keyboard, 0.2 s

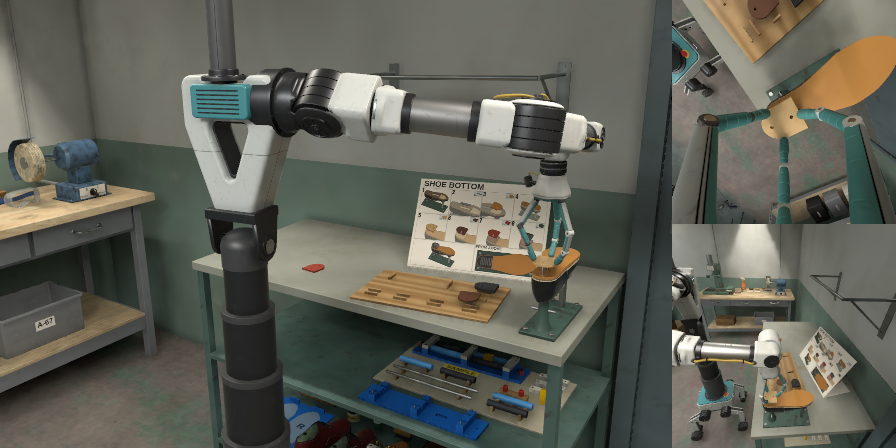R 494 501 1422, 0 100 0, 99 0 -11, 48, tips 0 -31 199, 25 15 199, -27 16 199. Base. Camera 1501, -1 27 96, 100 3 0

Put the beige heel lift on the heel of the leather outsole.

> a1 f4 x15
